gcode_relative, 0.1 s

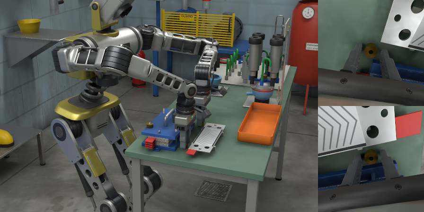R 447 -31 6, 0 0 -100, 28 -96 0, 36. L 388 173 6, 0 0 -100, 28 -96 0, 36. Base. Camera 1244 -1231 708, -57 74 -36, 80 61 0

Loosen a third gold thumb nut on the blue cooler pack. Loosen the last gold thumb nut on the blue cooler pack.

T1 G91 G1 X0.1 Y0.0 Z15.8
T2 G91 G1 X0.0 Y-0.1 Z15.8
